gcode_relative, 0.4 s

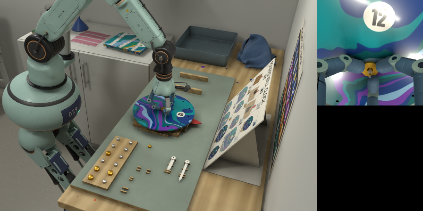R 471 32 58, 1 0 -100, -38 -92 -1, 19, tips 0 -18 131, 15 9 132, -12 13 133. Base. Camera 820 -978 836, -28 77 -58, 93 36 2

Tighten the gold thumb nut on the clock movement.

G91 G1 X0.0 Y0.0 Z0.0 A0.0 B0.0 C0.0 S29.0
M100 (thumb) 0.0 -8.7 2.9
M100 (index) 13.7 5.0 5.9
M100 (middle) -10.3 11.7 6.9
